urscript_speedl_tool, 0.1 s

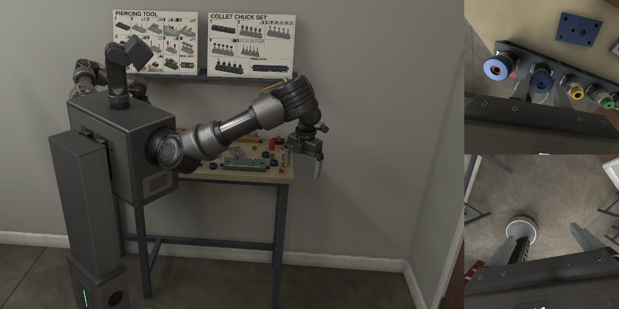R 249 715 1269, 0 100 0, 73 0 -68, 110. L -419 925 1884, 0 100 0, 100 0 4, 40. Base. Camera 1032, 1 46 89, 100 -1 0

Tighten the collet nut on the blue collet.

speedl(in_tool([0.000, 0.000, 0.000, 0.00, 0.00, 0.00]), a=5) # right
rq_move(0) # right
speedl(in_tool([0.000, 0.000, 0.000, 0.00, 0.00, 2.12]), a=5) # left
rq_move(184) # left
set_base([0.000, 0.000, 0.00])
